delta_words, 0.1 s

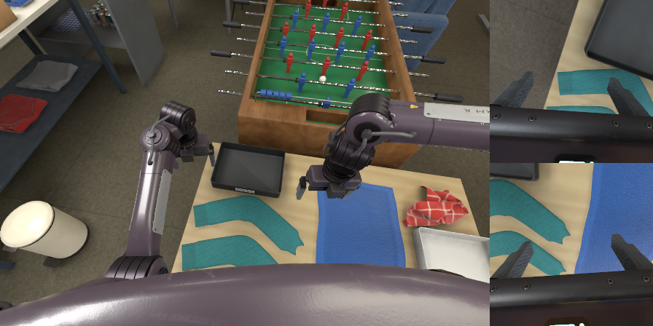R 207 587 260, 0 100 0, 100 0 1, 110. L -159 629 386, 0 100 0, 100 0 8, 104. Base. Camera 815, 0 85 52, 100 0 0

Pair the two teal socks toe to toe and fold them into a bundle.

R left 10 down 36 near 19 cw 10 tipleft 1 close 40 L left 4 down 26 near 23 ccw 1 close 40 B500500500
